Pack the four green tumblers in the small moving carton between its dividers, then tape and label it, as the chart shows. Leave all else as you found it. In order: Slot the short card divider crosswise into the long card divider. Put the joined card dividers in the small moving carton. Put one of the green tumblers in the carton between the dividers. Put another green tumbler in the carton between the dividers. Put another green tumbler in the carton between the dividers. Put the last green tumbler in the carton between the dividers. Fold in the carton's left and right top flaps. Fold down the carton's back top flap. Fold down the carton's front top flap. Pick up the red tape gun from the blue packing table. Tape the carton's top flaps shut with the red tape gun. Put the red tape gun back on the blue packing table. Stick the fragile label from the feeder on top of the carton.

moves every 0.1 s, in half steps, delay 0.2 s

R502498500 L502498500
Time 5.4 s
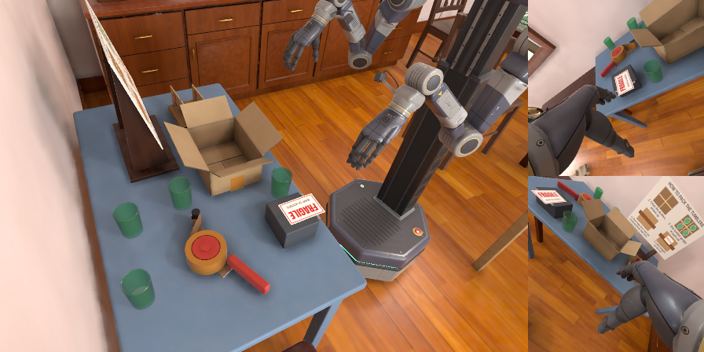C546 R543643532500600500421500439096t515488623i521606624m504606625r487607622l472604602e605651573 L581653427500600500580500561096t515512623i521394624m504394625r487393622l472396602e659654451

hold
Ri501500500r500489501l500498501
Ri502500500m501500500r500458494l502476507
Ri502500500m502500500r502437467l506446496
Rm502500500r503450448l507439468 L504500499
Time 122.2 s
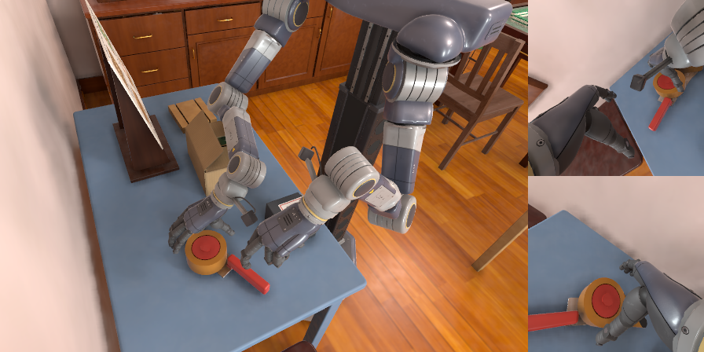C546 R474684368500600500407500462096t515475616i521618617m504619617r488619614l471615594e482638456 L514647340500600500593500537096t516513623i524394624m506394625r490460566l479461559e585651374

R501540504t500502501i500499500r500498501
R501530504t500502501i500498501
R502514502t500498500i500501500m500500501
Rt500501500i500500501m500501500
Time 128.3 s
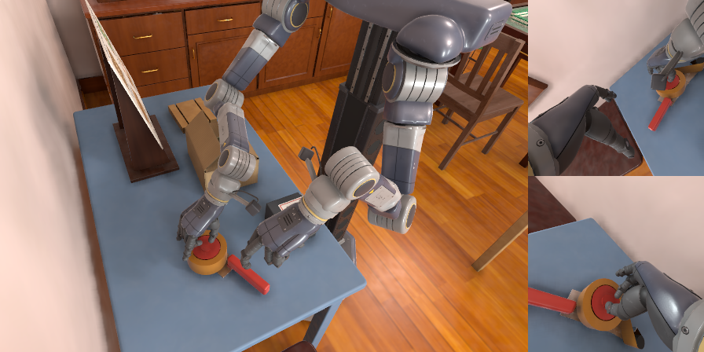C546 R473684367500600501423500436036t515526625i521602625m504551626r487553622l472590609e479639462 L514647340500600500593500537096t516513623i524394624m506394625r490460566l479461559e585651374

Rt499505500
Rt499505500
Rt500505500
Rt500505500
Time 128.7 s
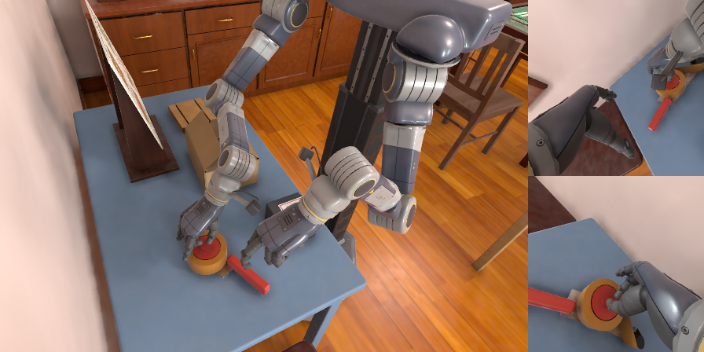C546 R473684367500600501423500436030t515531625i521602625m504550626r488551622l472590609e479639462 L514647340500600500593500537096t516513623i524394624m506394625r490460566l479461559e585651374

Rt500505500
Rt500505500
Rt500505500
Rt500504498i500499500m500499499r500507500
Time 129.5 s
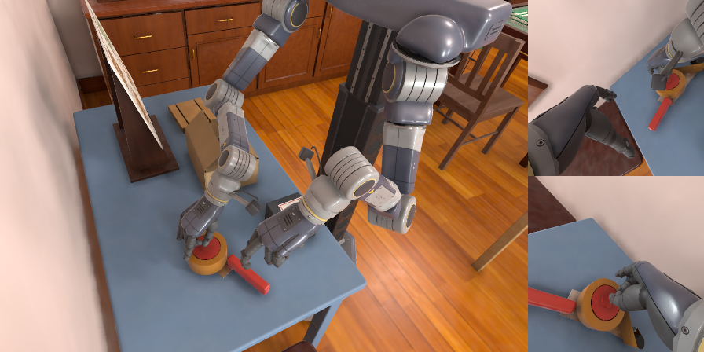C546 R473684367500600501423500436015t516544623i521598627m504550625r488559622l472590609e479639462 L514647340500600500593500537096t516513623i524394624m506394625r490460566l479461559e585651374

Rr500494499l500495500
Rr500495500l500495500
Rr500495500l500495500
Rt500504498i500505499m500499500r500513501l500492500
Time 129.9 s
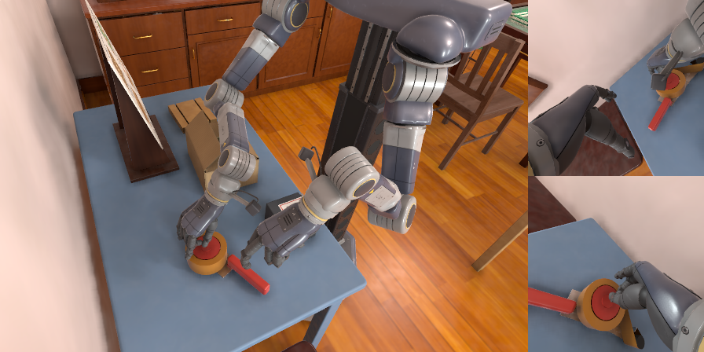C546 R473684367500600501423500436014t516544625i520595627m504551625r487556622l472584609e479639462 L514647340500600500593500537096t516513623i524394624m506394625r490460566l479461559e585651374

Rt501515493i500499500m501496498r500520500
Rt502523488i500493502m501493497
Rt502521488i500491501m501493496
Rt500505498i501500500m500497499
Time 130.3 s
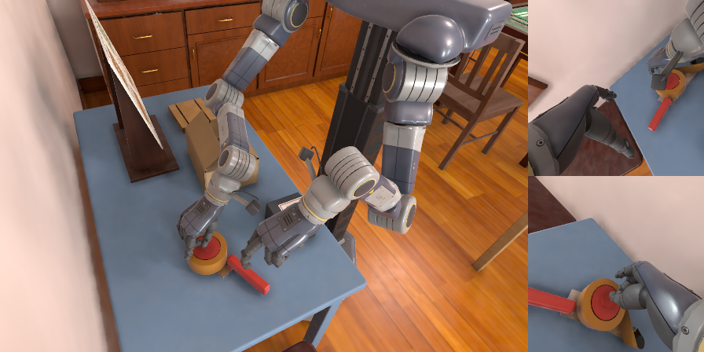C546 R473684367500600501423500436010t516548623i520596627m504550625r487564622l472575609e479639462 L514647340500600500593500537096t516513623i524394624m506394625r490460566l479461559e585651374

Rt498489506i500508499m500502501
Rt497481509i500512497m499504502l500499500
Rt497482508i500505497m499505502r500495500l500496500
Ri500504498r500494500l500495500
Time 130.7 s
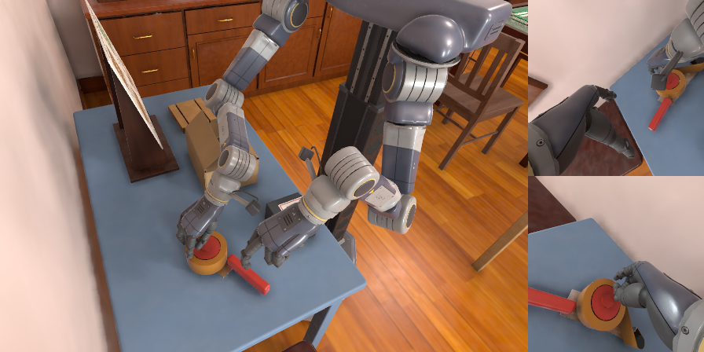C546 R473684367500600501423500436000t518561616i521593628m505546623r487572622l472574609e479639462 L514647340500600500593500537096t516513623i524394624m506394625r490460566l479461559e585651374

Ri500501499r500494500l500495500
Ri500497499m500501501r500494500l500495500
Ri500495500r500494500l500495500
Rr500494500l500495500
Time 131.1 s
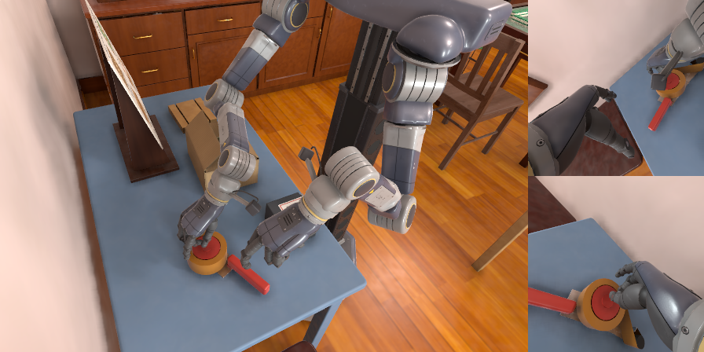C546 R473684367500600501423500436014t516545624i521599625m504550625r487566622l472569609e479639462 L514647340500600500593500537096t516513623i524394624m506394625r490460566l479461559e585651374

Rt499497500i500495500r500494500l500494500
Rr500494500l500494500
Ri500495500r500494499l500494500
Ri500495500r500494499l501494500
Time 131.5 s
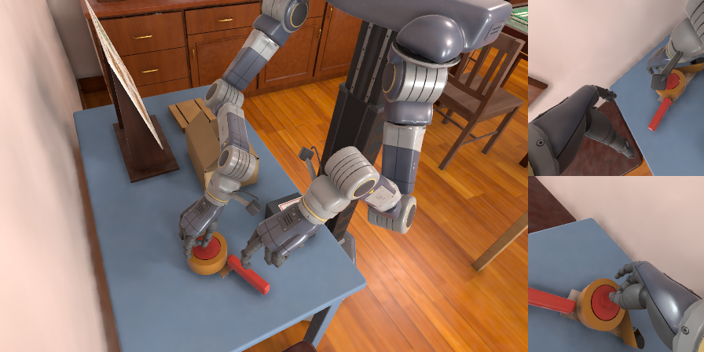C546 R473684367500600501423500436012t516544624i521593625m504550625r487559622l472563609e479639462 L514647340500600500593500537096t516513623i524394624m506394625r490460566l479461559e585651374

Rt499499500i500495500l501494500
Rt500499500i500495500
Ri501495500
Rt500499500i501495500
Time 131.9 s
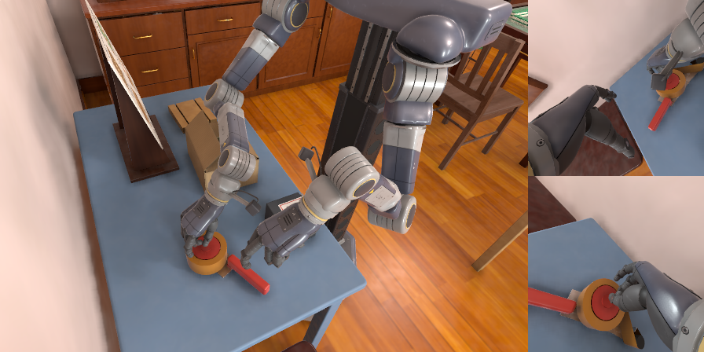C546 R473684367500600501423500436011t515542624i520585625m504550625r487552621l473554609e479639462 L514647340500600500593500537096t516513623i524394624m506394625r490460566l479461559e585651374

Rt499498500i500495500
Ri500495500
Ri500495500
Rt500498500i500495500
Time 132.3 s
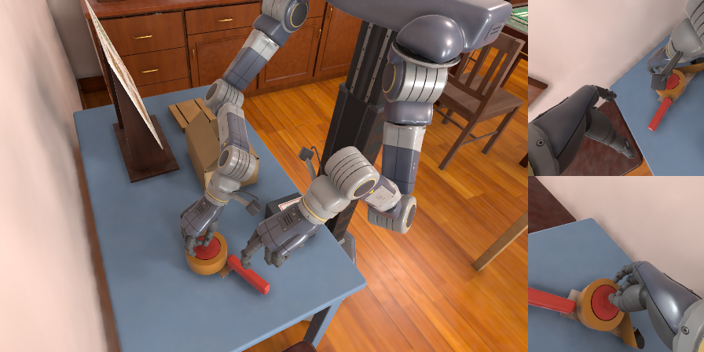C546 R473684367500600501423500436009t515541624i521580625m504550625r487551621l473553609e479639462 L514647340500600500593500537096t516513623i524394624m506394625r490460566l479461559e585651374

Ri500495500
Ri500495500
Rt500499500i500495500
Ri500495500
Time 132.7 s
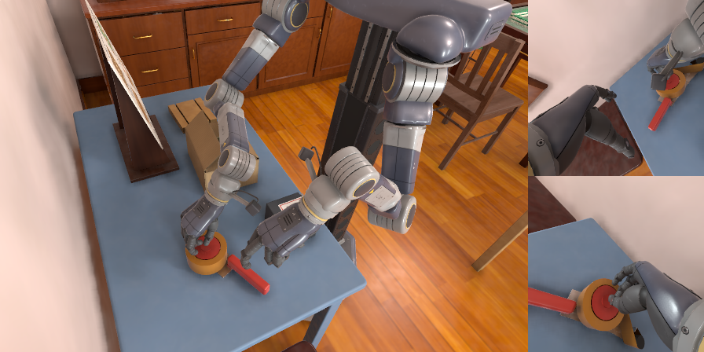C546 R473684367500600501423500436008t515539624i521574625m504550625r487551621l473553609e479639462 L514647340500600500593500537096t516513623i524394624m506394625r490460566l479461559e585651374

Rt500499500i500495500
R500498502500504500500t500491500m500512500r500515500l499515500
R496496497500516500500t500482500i500506500m500524500r500520501l500520500
R493494494498524500500t500476500i500516500m500526500r500528500l501522501
